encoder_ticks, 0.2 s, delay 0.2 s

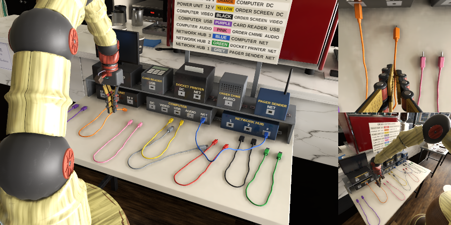R joints -45 36 24 72 0 47 20, 518 483 66, 0 0 -100, 42 -91 0, 3. Torso joints 171. Base. Camera -83 -434 682, 62 60 -51, 71 -70 3
1539,2463,2319,2868,2046,2587,2279,3,171,0,0,2048

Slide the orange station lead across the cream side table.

1531,2467,2349,2893,2047,2530,2301,0,171,0,0,2048
